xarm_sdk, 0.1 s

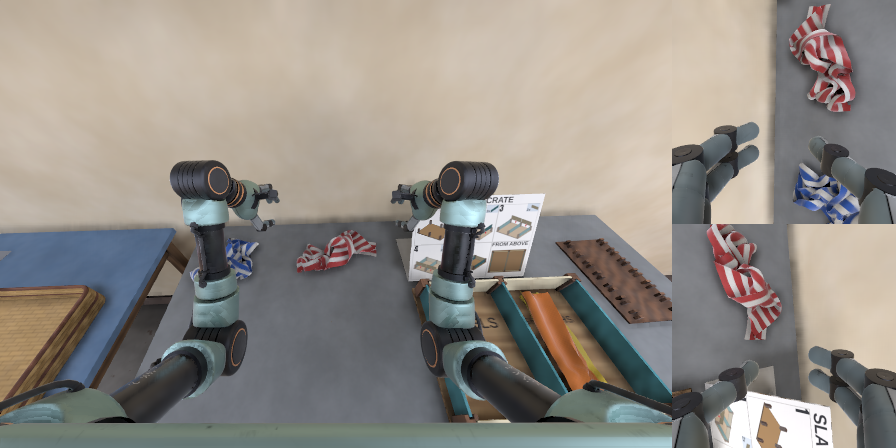R 570 -173 297, 51 24 -82, 85 0 53, 44, tips 0 -31 146, 12 30 146, -12 30 147. L 571 179 297, 51 -24 -82, -85 0 -53, 44, tips 0 31 146, 12 -30 147, -12 -30 147. Base. Head 0 48. Camera 131 1 733, 67 0 -74, 0 -100 0
right.set_servo_cartesian([569.7, -173.1, 296.7, 147.3, -11.7, 97.2])
right.set_gripper_position(299)
right.move_thumb(0.0, -31.3, 145.5)
right.move_index(11.5, 30.0, 146.5)
right.move_middle(-11.5, 30.1, 147.0)
left.set_servo_cartesian([570.7, 179.1, 297.5, -147.3, -12.0, -97.4])
left.set_gripper_position(300)
left.move_thumb(0.0, 31.2, 145.6)
left.move_index(11.5, -30.3, 146.7)
left.move_middle(-11.5, -30.4, 147.0)
base.move(0.0, 0.0, 0.0)
head.move(0.0, 48.0)

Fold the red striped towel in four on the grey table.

right.set_servo_cartesian([569.5, -174.1, 296.6, 147.2, -11.8, 97.3])
right.move_thumb(0.0, -31.5, 145.5)
right.move_index(11.5, 30.1, 146.4)
right.move_middle(-11.5, 30.2, 146.9)
left.set_servo_cartesian([570.7, 178.1, 297.6, -147.3, -11.9, -97.4])
left.move_thumb(0.0, 31.3, 145.6)
left.move_index(11.5, -30.4, 146.7)
left.move_middle(-11.5, -30.5, 146.9)
base.move(-1.4, 2.9, 1.4)
